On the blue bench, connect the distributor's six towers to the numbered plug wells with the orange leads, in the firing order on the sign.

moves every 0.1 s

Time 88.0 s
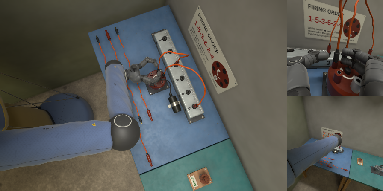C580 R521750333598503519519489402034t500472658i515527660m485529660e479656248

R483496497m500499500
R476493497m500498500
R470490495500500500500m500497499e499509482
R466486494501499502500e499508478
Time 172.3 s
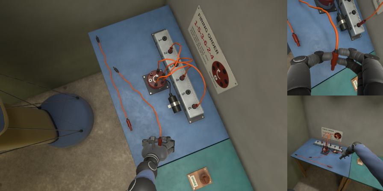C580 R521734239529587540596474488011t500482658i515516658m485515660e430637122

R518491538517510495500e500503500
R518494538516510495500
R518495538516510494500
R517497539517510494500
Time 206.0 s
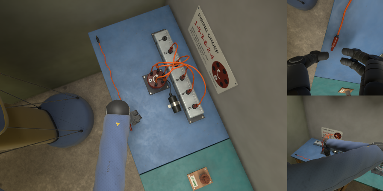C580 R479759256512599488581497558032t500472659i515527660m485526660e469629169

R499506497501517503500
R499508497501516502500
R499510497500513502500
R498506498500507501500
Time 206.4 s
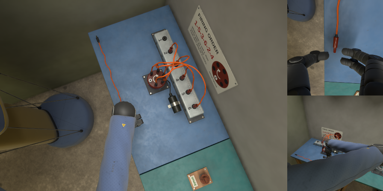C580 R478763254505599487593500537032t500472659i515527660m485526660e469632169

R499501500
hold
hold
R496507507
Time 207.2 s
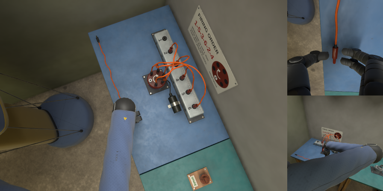C580 R476773260505599488593500537032t500472659i515527660m485526660e472636176

R498512502501500500500
R498510499
R498508499
R499505500
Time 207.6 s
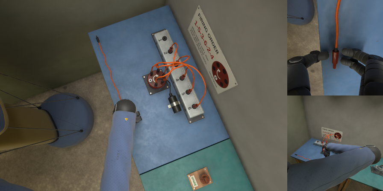C580 R476777260505599488593500537032t500472659i515527660m485526660e472639177

R499503501
hold
R498499500
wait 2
R499501500t500503500i500496500m500496500
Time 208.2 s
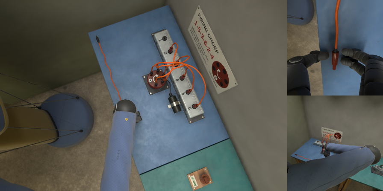C580 R476778260505599489593500537032t500472659i515527660m485526660e472640176

R499503500t500504500i500495500m500495500
Rt500504500m500495500
Rt500504500i500496501m500495500
Ri500497502m500495500
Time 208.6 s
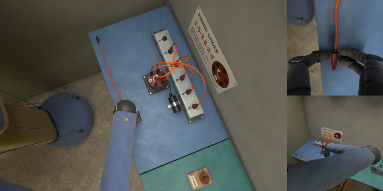C580 R477779260505599489593499536022t500476659i515522658m485521660e471640176

Rt500503500i500497502m500495500
Rt500503500i500497502m500495500
Rt500504500i500497502m500495500
Rt500498500i500497501m500500499
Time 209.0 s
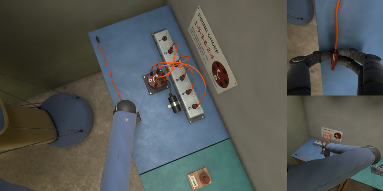C580 R477778260505599489593499536015t500479659i515518659m485516661e471640176

Ri500496501m500501499
Rt500504498i500499500m500495498
Rt500513494i500493497m500488495
Rt500520489i500488494m500483491
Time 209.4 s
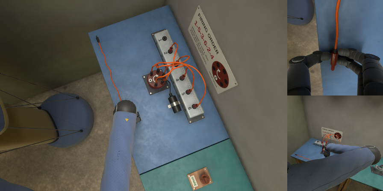C580 R477779260505599489593500536013t500480658i515516658m485515660e471640176

Rt500520488i500486493m500483490
Rt500520488i500485493m500482490
Rt500519489
hold
R498499500
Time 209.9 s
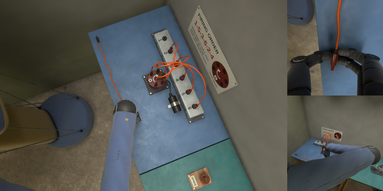C580 R477779260505599489593499536011t500482657i515516658m485515660e471640176

R498493500
R499485501e500492497
R500477504502499499500t500516491i500487495m500484492e498488493
R500471506504499498500t500513493i500490496m500486493e495486485
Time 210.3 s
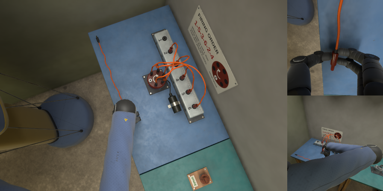C580 R477773261505599490593499537011t500482658i515516659m485515660e471637175

R501464510509499496500e488486472
R503459514514498495500e480487458
R504457518516499494500t500514492i500489494e478488458
R505456522517500493500t500516490i500487493m500484491e477491461
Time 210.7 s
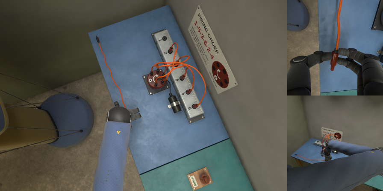C580 R478757267513599508592485537011t500482658i515516659m485515660e465631161

R505457527517502493500t500518489i500485492m500482490e479494466
R505458530517504493500t500519488m500481489e482495470
R505460533517505493500e485496478
R503461534517506493500e487499482
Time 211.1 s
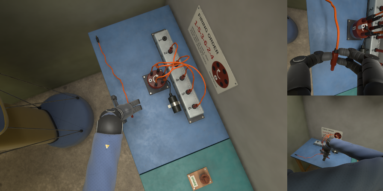C580 R481739280524592531591467527011t500482658i515516659m485514660e458628150

R502462537516507493500e493501489
R501465539516508494500e498501496
R501468542515509494500
R501471543515509493500
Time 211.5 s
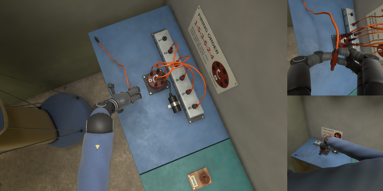C580 R483723297538580547589454507011t500482658i515516659m485514660e459628151

R505473545515510493500
R507475544514511493500
R510476545514511493500e515509526
R512479545514511494500
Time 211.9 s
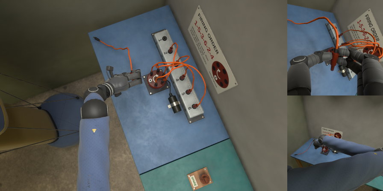C580 R488712317553565555583447482011t500482658i515516659m485514660e466631163

R515481546514511494500
R517483545514511493500
R519485545513511494500e512522535
R520489546513510494500e512520538
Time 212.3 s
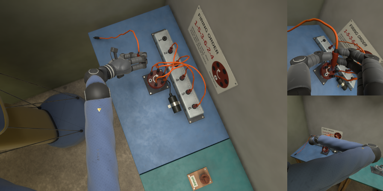C580 R496704337567549556573446458011t500482658i515516659m485514660e473639180

R519493548513509494500e509529538
R520498546513509495500e507532539
R520505542513508496500e509520546
R521510540513507496500e511507553
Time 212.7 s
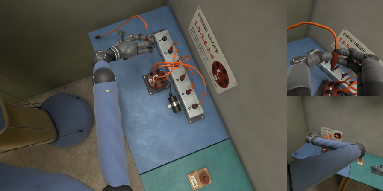C580 R506703357577534554563452439011t500482658i515516659m485514660e477650199

R521517539513506497500e510503556
R522525537514506498500e506510557
R522532533514505499500t500519489i500485491e501520552
R522538529514504500500e495530542
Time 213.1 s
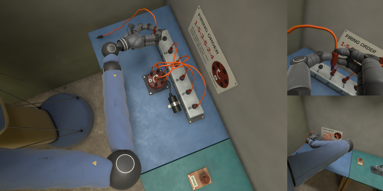C580 R517714373582523552557465426011t500482658i515516659m485514660e480655223

R521541524515502501500e491536532
R519543520515501503500e488540524
R517541518515500505500e483549512
R515538515514498506500e479556502
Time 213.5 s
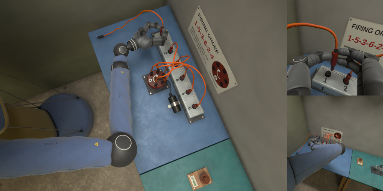C580 R526732383582515555556486419011t500482658i515516658m485514660e475672233

R513534511510498505500e478551498
R512528508507498503500e480541500
R508521506504499502500e484530502
R505515505e488522503
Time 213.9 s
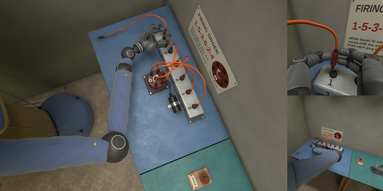C580 R532744388580513558558499419011t500482658i515516658m485514660e467690234

R503508503t500518490i500485492e493513502
Rt500515492i500488493m500484490
Rt500512494i500490495m500486492
R498499500
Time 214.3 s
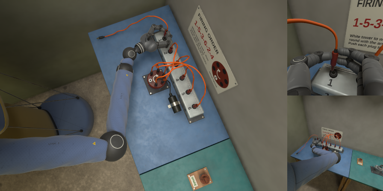C580 R533747388580513558559499419011t500481658i515516659m485514660e465693234

Rt500513494
hold
R498499501499500499500
R498501500498500497500
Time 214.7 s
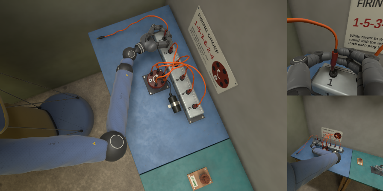C580 R533747388580513558559498419011t500481658i515516659m485514660e465693234

R497502499497500495500
R496502498497500494500
R497502499498500495500
R498503500
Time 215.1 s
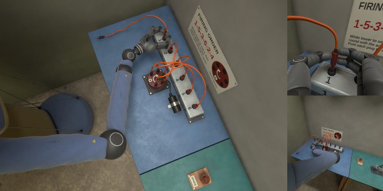C580 R532748387581510558558491419011t500481658i515516659m485514660e464694236

R499503501
R502504503
R502505503e499501506
R500505501
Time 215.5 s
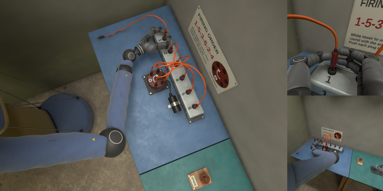C580 R533751388581509558558491419011t500481658i515516659m485514660e464695238

R498503500t500515492i500488494m500484491
R498501500t500513493i500490494m500486492
hold
Rt500514492i500489494
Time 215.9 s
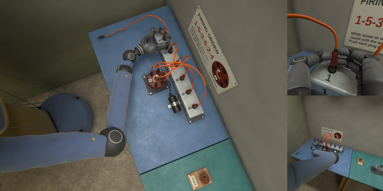C580 R533752388581509558558491419011t500481658i515516659m485514660e463695238

Rt500516491i500487493m500484490
R499500501t500519489i500485492m500481489
R499504501
R498507500
R498509500
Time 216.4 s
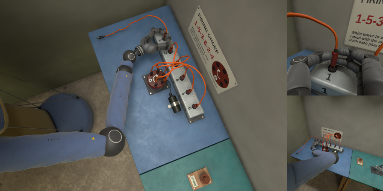C580 R533754388581510558558491419011t500481658i515515658m485514660e463696238

R498509501
R498511500499500500500
R498513500e497504505
R497516500t500520487m500483490e496506506
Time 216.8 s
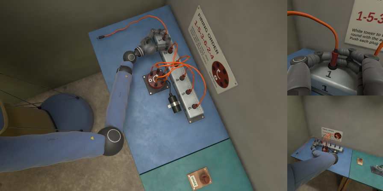C580 R533757388581510558558490419011t500481658i515516658m485514660e462697239

R498512501e496506505
hold
R498509500
R498504500
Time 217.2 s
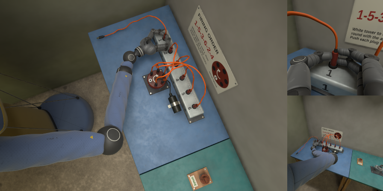C580 R533757388581510557558490419011t500482658i515516658m485514660e462698240

R498501500
R498501500
hold
hold
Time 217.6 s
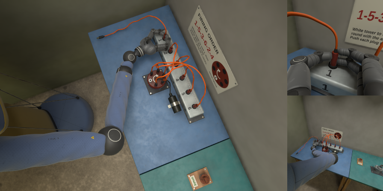C580 R533757388581510557558490419011t500482658i515516658m485514660e462697239

Rt500512493i500491496m500489495
Rt500502499i500498499m500498499
Rt500499500i500501500m500501500
Rt500498500i500502500m500502500
Rt500497500i500503500m500503500
Rt500494500i500506500m500508500
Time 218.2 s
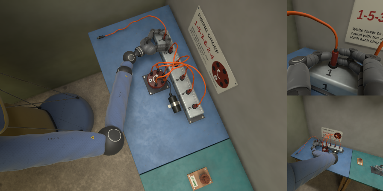C580 R533757388581510557558490419017t500478658i515519659m485517660e462698239

Rt500493501i500507501m500508500
Rt500497500i500506501
Ri500502501
hold
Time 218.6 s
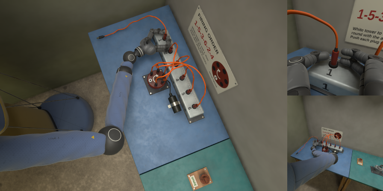C580 R533757388581510558558490419029t500473658i515525660m485525660e462698239

R497497499
R493496496
R487493492e502498492
R482489489e503496488
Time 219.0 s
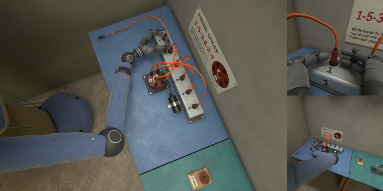C580 R530756386581510557558490419029t500474658i515525660m485525660e462697237

R480483487500500499500e504495485
R478479485499499497500e505493483
R479478486497498494500e505491486
R486484490494497489500e504492494
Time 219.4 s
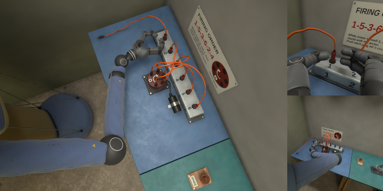C580 R521748379581508559559486421029t500474658i515525660m485525660e465694230

R492490496493495485500e504493500
R494493497492494484500e504493500
R494492496492494484500e504492498
R493491495492494484500e504492497
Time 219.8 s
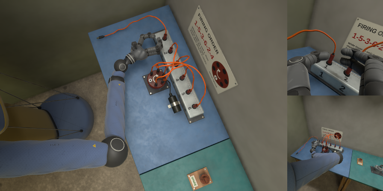C580 R518745378576498565560463429029t500474658i515525660m485525660e467690229

R492491496492493484500e505491496
R491492497493492484500e505490496
R491492497493492484500e505489496
R489492498493492485500e505489496
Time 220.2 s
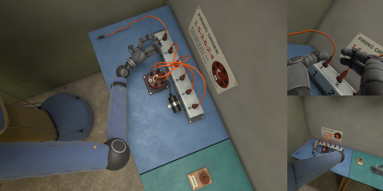C580 R515741376567489574555441441029t500474658i515525660m485525660e469685227

R488493498493491485500e506489496
R488493498494491485500e506488497
R487493499494491485500
R485493500494490485500
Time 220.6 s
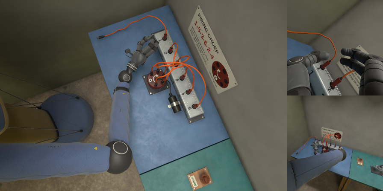C580 R509738375553483583547424455029t500474658i515525660m485525660e472679225

R484495501495489485500e501496491
R483495501495489485500e500499490
R483496501495489485500
R482496502496489485500
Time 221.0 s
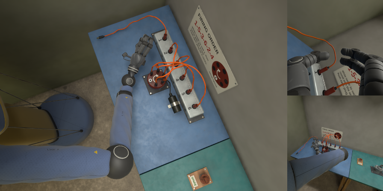C580 R502737376535480592534412468029t500474658i515525660m485525660e473676222

R481496503497489485500e500499496
R479497504498489485500e496507490
R479497503498489485500e497506492
R478497503499488484500e500500501
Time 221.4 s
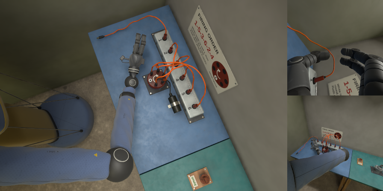C580 R493736377515478596517405476029t500474658i515525660m485525660e473676219

R478497504500488484500
R477498506500489484500
R476499506500490484500e501499507
R476498505500490485500e500502504
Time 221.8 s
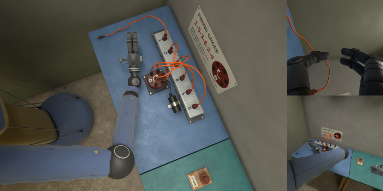C580 R482736379494477597497403477029t500474658i515525660m485525660e474674222

R477499504501489484500
R478499505501490484500e502496511
R478499506500490484500e502496507
R478500506500490484500e503493509
